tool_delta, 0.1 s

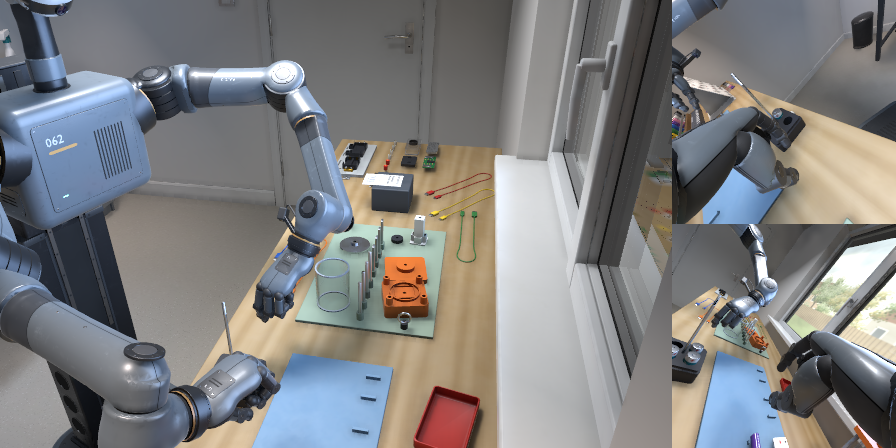R -135 619 588, 31 87 39, 55 -50 67, 18, tips 17 23 123, 26 70 125, 6 44 75, -13 40 67. L -140 703 892, -7 99 7, 61 -1 79, 18, tips 17 -22 124, 26 -70 125, 6 -44 75, -13 -40 67. Base. Camera 797, -2 49 87, 100 3 0

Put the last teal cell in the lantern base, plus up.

R500500500500500500499t500500500i500500500m500500501r500500500 L525551501500503493501t500499500i500501500m500500500r500500499 B500500500
